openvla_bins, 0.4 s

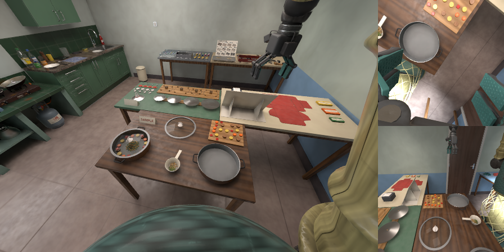R 332 -206 527, 0 72 69, 100 -3 3, 112. Camera 802, 0 -72 -69

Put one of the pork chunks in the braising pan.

134 141 167 128 114 114 255
